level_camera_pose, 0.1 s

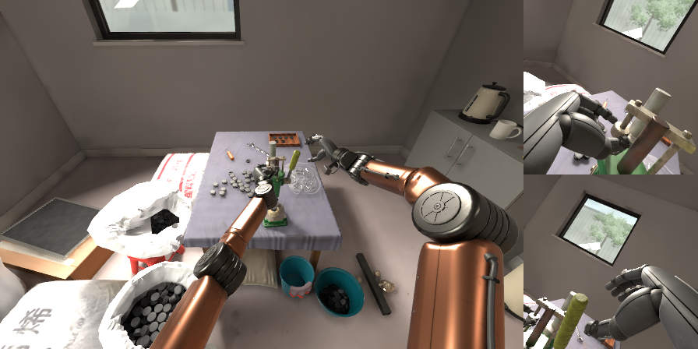R 171 418 672, -54 64 54, -10 -69 72, 50, tips 12 8 105, 18 71 105, 3 71 105, -10 72 102. L 28 551 755, 53 23 81, 84 0 -55, 12, tips 12 -23 105, 13 -59 106, 5 -36 62, -8 -34 55. Camera 881, 0 62 79, 100 0 0
R543604418446564554490431572050t500500500i500500500m500500500r500500500 L507638439553523581584500445012t500500500i500500500m500500500r500500500

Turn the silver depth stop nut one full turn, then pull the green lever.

R543604418446564554490431572051 L507638439552523582585500447000t502484495i502518494m500500498r500500498
